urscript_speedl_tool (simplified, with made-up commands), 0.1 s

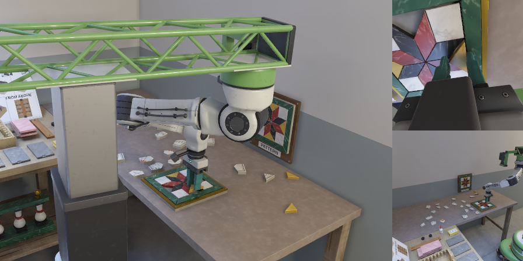R 32 849 1442, -1 100 0, 60 0 -80, 33. Base. Camera 897, 2 40 92, 100 -5 0

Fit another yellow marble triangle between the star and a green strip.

speedl(in_tool([0.003, 0.003, 0.018, -0.03, -0.03, 0.00]), a=5)
rq_move(253)
set_base([0.000, 0.000, 0.00])
